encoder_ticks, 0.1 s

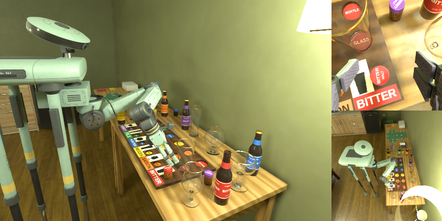R joints -15 108 79 130 99 96 -107, 560 -306 140, 52 -9 -85, -16 -99 0, 82. Torso joints 599. Base. Camera 309 -991 602, 29 90 -33, 95 -30 2
1883,3279,2942,3526,3180,3144,836,82,599,0,0,2048

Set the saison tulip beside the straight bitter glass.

1908,3304,2896,3450,3142,3146,926,94,599,0,0,2048
